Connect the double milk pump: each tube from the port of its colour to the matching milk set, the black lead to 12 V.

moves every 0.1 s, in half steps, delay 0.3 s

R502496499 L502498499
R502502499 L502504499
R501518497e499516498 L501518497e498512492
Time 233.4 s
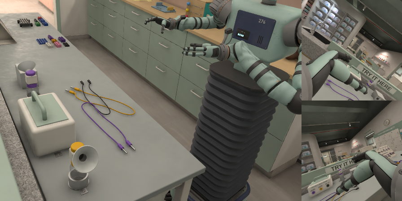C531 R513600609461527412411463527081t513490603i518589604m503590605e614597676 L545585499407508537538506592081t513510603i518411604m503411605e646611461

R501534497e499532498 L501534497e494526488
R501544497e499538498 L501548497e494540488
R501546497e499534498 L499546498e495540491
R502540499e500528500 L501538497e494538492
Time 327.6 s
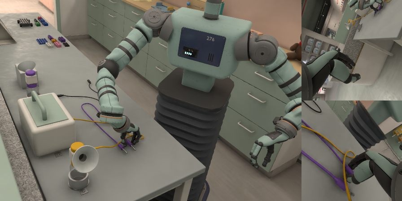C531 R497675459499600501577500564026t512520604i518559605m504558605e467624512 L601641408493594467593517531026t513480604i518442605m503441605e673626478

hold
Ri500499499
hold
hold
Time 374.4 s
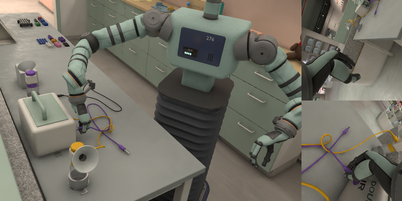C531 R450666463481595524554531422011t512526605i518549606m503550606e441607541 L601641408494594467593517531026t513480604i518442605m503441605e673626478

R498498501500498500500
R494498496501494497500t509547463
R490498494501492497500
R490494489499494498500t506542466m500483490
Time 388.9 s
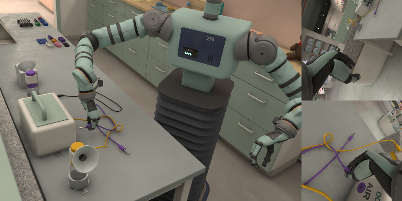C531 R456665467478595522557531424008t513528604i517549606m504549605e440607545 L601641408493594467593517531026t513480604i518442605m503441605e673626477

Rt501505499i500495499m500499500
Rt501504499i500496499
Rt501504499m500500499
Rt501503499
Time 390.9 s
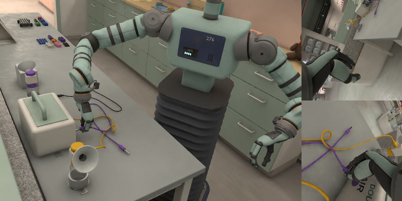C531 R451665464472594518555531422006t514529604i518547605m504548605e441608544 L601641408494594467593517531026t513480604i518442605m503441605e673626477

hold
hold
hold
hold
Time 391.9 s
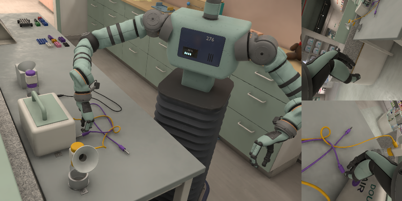C531 R452665465472594518555531422007t513529604i518549605m503549605e440608545 L601641408494594467593517531026t513480604i518442605m503441605e673626477

R501498502
hold
hold
hold
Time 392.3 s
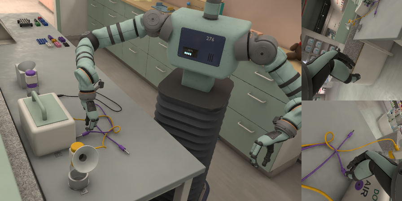C531 R455665467472594518555531422007t513529604i518549605m503549605e440607547 L601641408494594467593517531026t513480604i518442605m503441605e673626477

hold
Rt500498500i500502500m500502500
hold
R499498503499502498500
R499498503497502495500
R498500501495502494500
R496500502495504494500
R496500502495504494500
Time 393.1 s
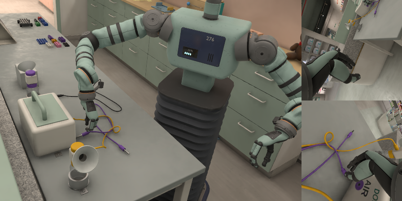C531 R455665467473595518554530422011t513528604i518551605m503551605e440608547 L601641408494594467593517531026t513480604i518442605m503441605e673626477

R499502503495502494500
R499500503494502492500
R498500501494502492500
R496502502495504494500
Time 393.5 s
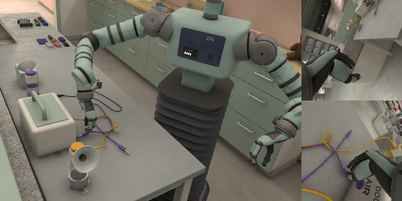C531 R455666467478597514554524419011t513527604i518551605m503551605e440608549 L601641408494594467593517531026t513480604i518442605m503441605e673626477

R497500504495504494500
R499500503495502494500
R498502501494502492500
R496502502495502491500
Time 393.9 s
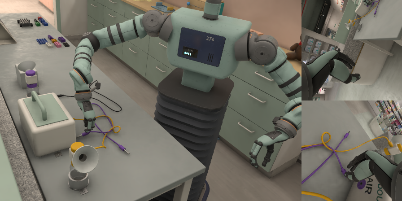C531 R454667467484598511553518417011t513527604i518551605m503551605e440609551 L601641408494594467593517531026t513480604i518442605m503441605e673626477

R499500503496502493500
R499500503495504494500
R496500502495504494500
R496500502495502494500
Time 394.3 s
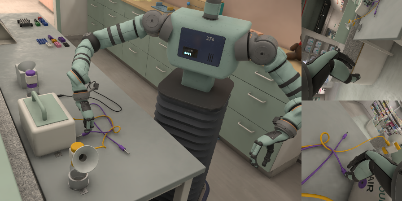C531 R454667466490599507553511416011t513527604i518551605m503551605e441611553 L601641408494594467593517531026t513480604i518442605m503441605e673626477

R499502503494502492500
R499502503494504492500
R499504503495504494500
R499508503495502496500
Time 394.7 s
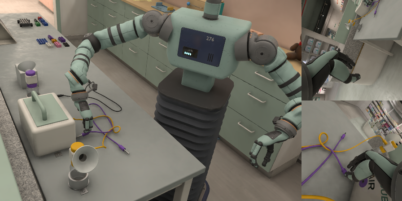C531 R453668466495600503551505414011t513527604i518551605m503551605e441612555 L601641408494594467593517531026t513480604i518442605m503441605e673626477

R498510501
R500512500
R501512502
R501512502
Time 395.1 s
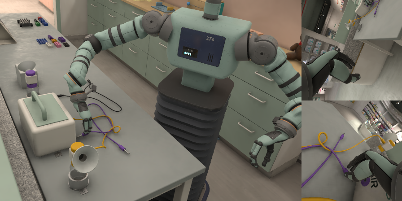C531 R453670466500600500549500413011t513527604i518551605m503551605e442614557 L601641408494594467593517531026t513480604i518442605m503441605e673626477

R501512502
R501512502
R501512502
R501510502
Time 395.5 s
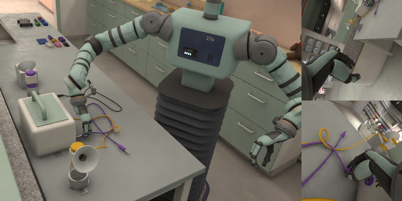C531 R453673466500600500549500413011t513527604i518551605m503551605e443616557 L601641408494594467593517531026t513480604i518442605m503441605e673626477

Rt499501500
hold
hold
hold
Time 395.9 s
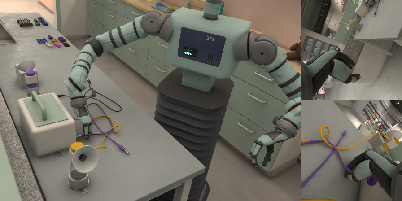C531 R453675466500600500549500413012t513527604i518551605m503551605e444617556 L601641408493594467593517531026t513480604i518442605m503441605e673626477

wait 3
Rt500508498i500496498m500498499
Rt502524490i499485494m501493497
Rt505538479i499476488m501487494
Rt507542472i498473485m501485493
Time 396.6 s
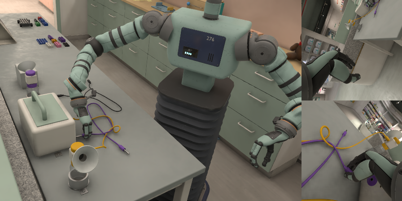C531 R453675466499600500549500413012t513526604i518551605m503551605e444617556 L601641408493594467593517531026t513480604i518442605m503441605e673626477

hold
Rt507539474
R501502502t506536478i498476488m499487494
Rt504532482i498480490m498489494
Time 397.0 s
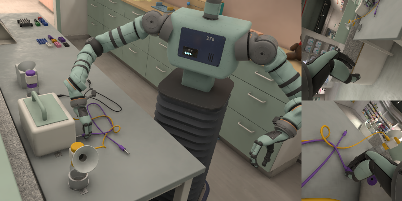C531 R453676466499600500549500413007t513530604i518549604m505550604e444617556 L601641408493594467593517531026t513480604i518442605m503441605e673626477

R504494503t503527486i498483492m498491495
R507484505t503523490i498486494m498493497
R508476507503500501500t503519492i497489495m499494497
R508474507505498502500t503517494i496491497
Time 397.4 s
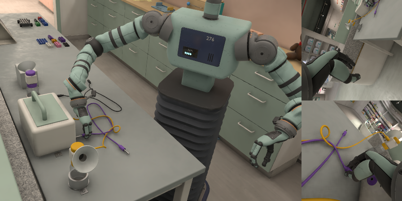C531 R453675466500600500549500413008t513529604i519549605m505550605e444617556 L601641408494594467593517531026t513480604i518442605m503441605e673626477

R507478505506496504500t503515495
R506484504510496506500t503519492i499487495m501493497
R508486503511496508500t503521491i499486494
R508486503510496506500t503522491i499485494m501492497
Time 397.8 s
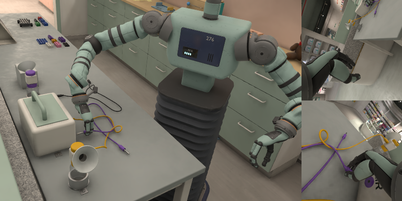C531 R455671467499600502550503414009t513529604i518550605m503551604e442614557 L601641408494594467593517531026t513480604i518442605m503441605e673626477

R509486504512496505500t503526488i499482492m500491496
R509486504513496507500t503528487i499481491m500490496
R506488504511496508500t503527487
R506486504510496506500t503526488i503482492m501493497
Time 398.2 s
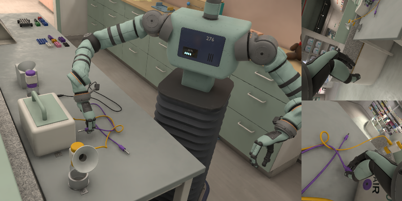C531 R456668468493599511553514416008t514529604i517550605m504550604e441611553 L601641408494594467593517531026t513480604i518442605m503441605e673626477

R508486503510496506500t502524489i502484493
R506488504510496506500t501522491i502485494m501494498
R504490503507498505500t500520492i502486495m500495498
R502494504504498503500t500518493i500488495
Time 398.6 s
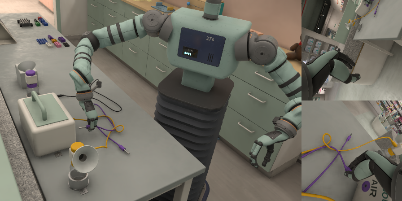C531 R457666469488598518554522419007t514529604i515550605m503549604e440609550 L601641408494594467593517531026t513480604i518442605m503441605e673626477

R501496502t500516494i500489496
Rt500514495i500490497m500495498
Rt500513496i500491497m500496498
hold
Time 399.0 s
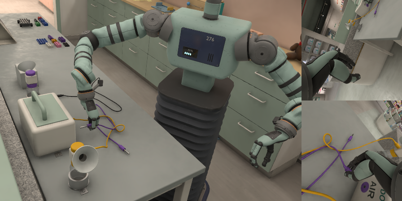C531 R458665469484596523555528421008t513529604i517550605m503550605e440607548 L601641408494594467593517531026t513480604i518442605m503441605e673626477

Rt500513496i499492497
Rt500512496i499493497
hold
hold
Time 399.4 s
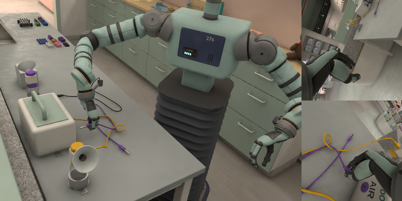C531 R458665469484596522555527421009t513528604i518549605m503550605e440607548 L601641408494594467593517531026t513480604i518442605m503441605e673626477

R491500496502500499500t501516495i499490497m501495498
R483500488503498496500t501519493i499488496m501494498
R482500487502496495500t502520492i499487495m500494497
R482500487t501518493i500488495
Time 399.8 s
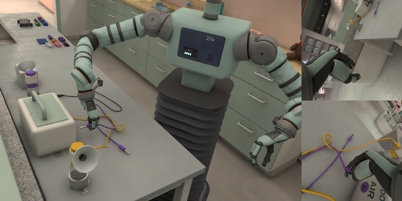C531 R458665469484596523555528421009t513528604i518550605m503550605e440607548 L601641408494594467593517531026t513480604i518442605m503441605e673626477

R486498489502498499500t501515494i500490496m500494497
R487496493t501514495i500491497m501495498
R491496496
R491498496t501516494i499490496
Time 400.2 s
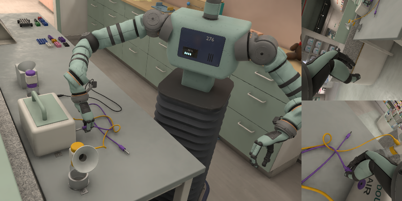C531 R453666466487596524557527423008t513529604i518549605m503550605e441608544 L601641408494594467593517531026t513480604i518442605m503441605e673626477

R491498496t501517494m500494498
R492496497
hold
R500498500
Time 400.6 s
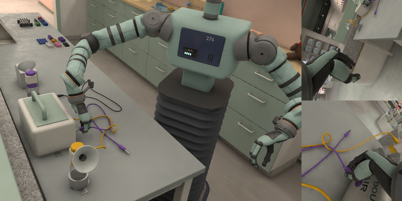C531 R451666464487596525558528423009t513528604i518550605m504550605e441608542 L601641408494594467593517531026t513480604i518442605m503441605e673626478

hold
hold
hold
Rt501516494
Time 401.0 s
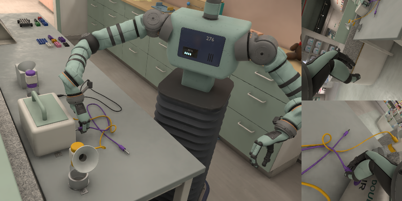C531 R450666464487596525558528423009t513528604i517550605m504550605e441608542 L601641408494594467593517531026t513480604i518442605m503441605e673626477

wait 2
Rt503528487i499482492m500491496
Rt506542472i498472483m501485491
R497498499500498500500t508546464i498468478m501482489
R492498497501494497500t508546464i498467478
R488498495501492497500m499482490
R487498493499494498500
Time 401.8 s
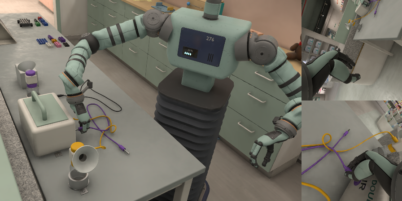C531 R450666464486596525558528423007t514530604i518549605m506549604e441608541 L601641408494594467593517531026t513480604i518442605m503441605e673626477

R490496494500496500500
R491496496
hold
hold
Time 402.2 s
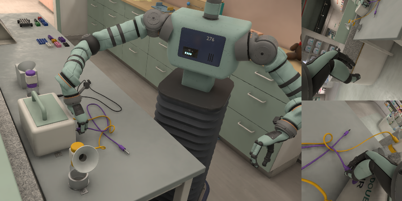C531 R449666463487596524562527426006t515530604i518549605m503549604e442608539 L601641408493594467593518531026t513480604i518442605m503441605e673626477

hold
hold
hold
hold
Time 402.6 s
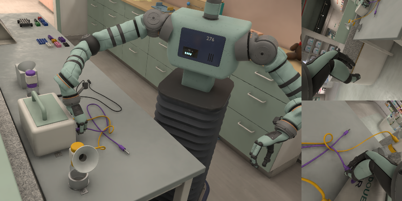C531 R448666462487596525562527427006t515530604i518549605m502548604e442608538 L601641408493594467593517531026t513480604i518442605m503441605e673626477

R499498503t501527487i499481492m501491496
R502498504t501500500i500499500m500499500
R503498505494498510500t500499500i501501500m500501500
R504498507487496518500t501499500i503501500m500501500
R507498510481494525500t501499499i501502499m500502499
R510498511479492529500t501499499i501502499m500502499
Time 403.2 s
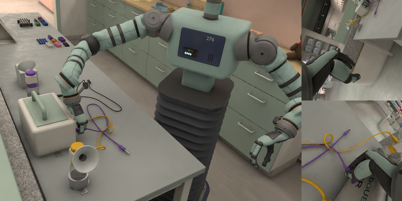C531 R448666462486596524562528427009t514528604i515550605m502549605e442608539 L601641408493594467593517531026t513480604i518442605m503441605e673626477

R511498508479492529500t500495500i501505500m501505500
R511498508479492529500t498496501
R509500509479492529500t498497501i500502501m501503501
R507500510479490529500t498500500
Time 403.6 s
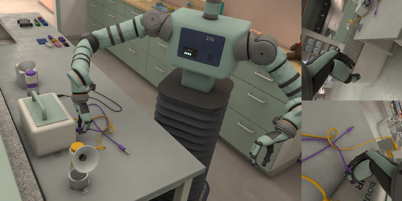C531 R449666463463593507560529426015t515526604i518554605m502552604e441609547 L601641408493594467593517531026t513480604i518442605m503441605e673626478

R507500510479490529500
R507500510479492529500
R509502509479492529500
R509502509479492529500
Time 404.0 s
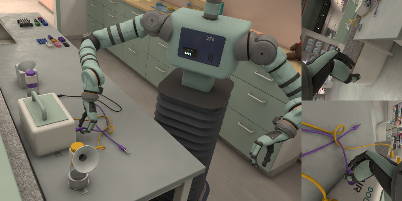C531 R450666464444582490559530425020t513523604i518556606m503556605e441611554 L601641408494594467593517531026t513480604i518442605m503441605e673626477

R508502507479492529500
R506500508480492531500
R506500508480492531500
R506502508479492529500
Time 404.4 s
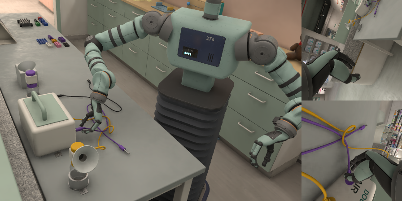C531 R452667465431568476557530424019t513524604i518556606m503556605e443616559 L601641408493594467593517531026t513480604i518442605m503441605e673626477

R506502508481492525500
R504502507486494521500
hold
R501498502497500504500
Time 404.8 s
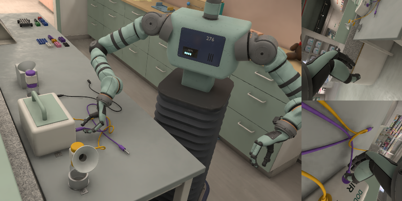C531 R453667466419544461555531422019t513524604i518556606m503556605e448624567 L601641408493594467593517531026t513480604i518442605m503441605e673626477

hold
hold
hold
hold
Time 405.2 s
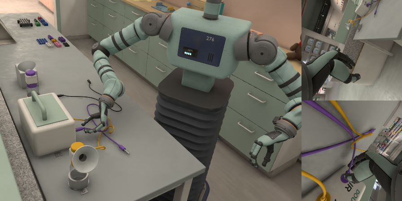C531 R453667466418539459554531422019t513524604i518556606m503556605e450626568 L601641408494594467593517531026t513480604i518442605m503441605e673626477

hold
Rt500511500i500490500m501486497
Rm501483494
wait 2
Rt500508498m501491493
Rt500511497m500495497
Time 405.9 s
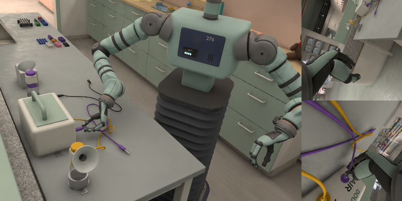C531 R453667466418539459554531422003t513531605i518548606m504544603e450626568 L601641408494594467593517531026t513480604i518442605m503441605e673626477

Rt500513495m500499500
Rt501514494m500502502
Rt501514493
hold
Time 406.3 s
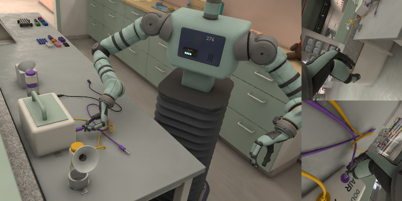C531 R453667466418539459554531422000t513534605i518549606m503537598e450626568 L601641408494594467593517531026t513480604i518442605m503441605e673626477

hold
Rt499510496
Rt499507498
R494496496498498501500t498505499
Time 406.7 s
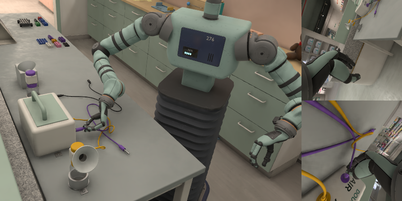C531 R453667467418539459554531422000t514537602i518550607m504539599e450626568 L601641408493594467593517531026t513480604i518442605m503441605e673626477

R487496493t497503500
R481496489t496501501
R479498486t496500501
R480500488t496500500
R479500486i499495498m501501500
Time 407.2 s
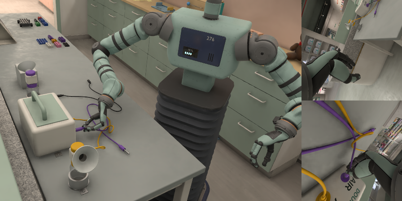C531 R451667466418538458554531422000t513535604i518549606m504538599e449625568 L601641408493594467593518531026t513480604i518442605m503441605e673626477

R476498483t495500498m501502501
R473498482t494500496m502503501
R470500481t492501495m501504502
R470502481t490502495m501506504
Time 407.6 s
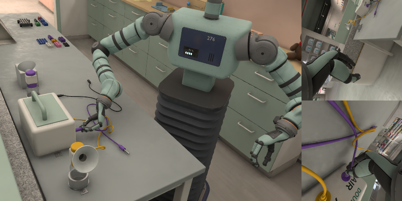C531 R450667465418538458554531422000t515534605i518548606m504538598e449625567 L602640408493594467593518531026t513480604i518442605m503441605e673626477

R474502484
Rt500503502m498503504
Rt500503503m498506507
Rm497509508
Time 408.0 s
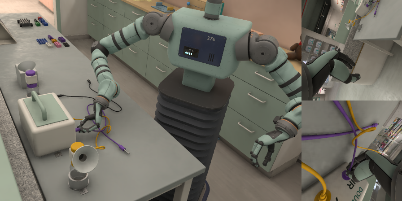C531 R448667463418539458555531422000t513532601i518546605m504536596e448624565 L601641408493594467593518531026t513480604i518442605m503441605e673626477

Rm496511509
R484500490500500500500m496514509
Rm498516509
hold
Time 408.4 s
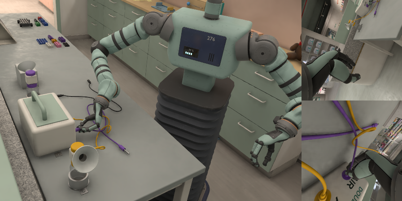C531 R448667463418538458555531422000t514533604i518547606m504536598e448624566 L602640408493594467593518531026t513480604i518442605m503441605e673626477

hold
R493498495t499493500i500504499m499517507
R500496500t498486500i500510499m500526507
R502496499t498484499i499511498m501528506
R500496500t499491499m501527505
R509484504t500498500i500502501m501513503
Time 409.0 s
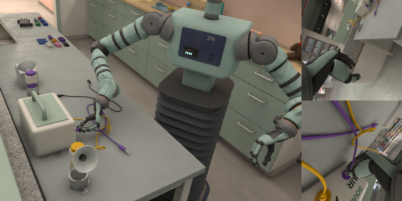C531 R449666464418538458555531422001t513531605i518550606m504540600e448624566 L601641408493594467593518531026t513480604i518442605m503441605e673626477

R521468514499502498500t501502501i500499501m499496500
R528462524498506496500m499490499
R531464527496510493500i500498500
R533468530494516488500t500501500m500495499
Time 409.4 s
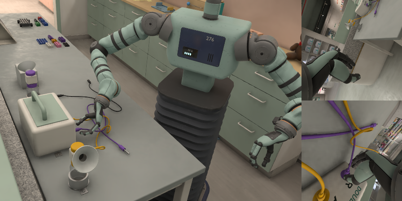C531 R449665463418539458555531422031t512520604i517559604m504567606e448624566 L601641407494594467593517531026t513480604i518442605m503441605e673626477

R533474535491522482500
R532478537489526479500
R531478538489528479500
R523480536491528478500
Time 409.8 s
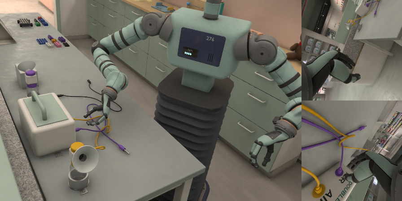C531 R457657470417544464549524416023t513522605i517557605m503557605e451627571 L601641408493594467593517531026t513480604i518442605m503441605e673626477

R514486531491528478500
R502494526489528479500
R491498522489530479500
R483500520491530478500
